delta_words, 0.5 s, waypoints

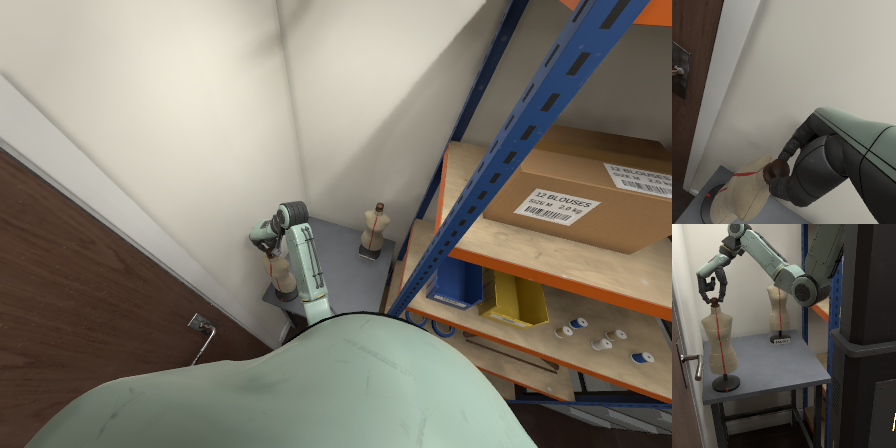R -239 702 419, 0 100 0, -94 0 35, 13, tips 18 33 149, 22 78 151, 8 53 84, -13 51 75. Base. Head 21 52. Camera 1085, 0 79 61, 100 0 0

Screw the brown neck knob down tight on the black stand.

R near 1 tipaway 0 open 3t488499500i512501500m500500500r500500500 B500500500
